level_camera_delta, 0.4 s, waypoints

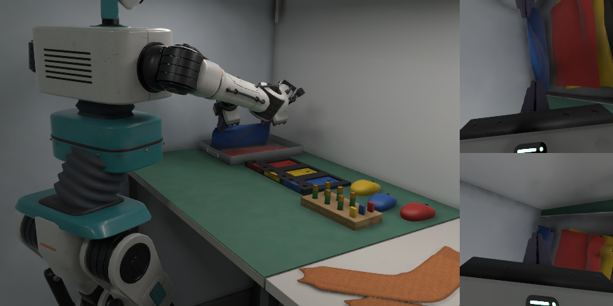R 144 371 1751, -17 57 80, 30 80 -51, 3. L -22 370 1653, -14 64 75, 34 74 -57, 2. Base. Camera 474, 1 27 96, 100 -2 0

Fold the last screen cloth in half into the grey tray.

R510515483495500497503 L510515484494500496498 B500500500
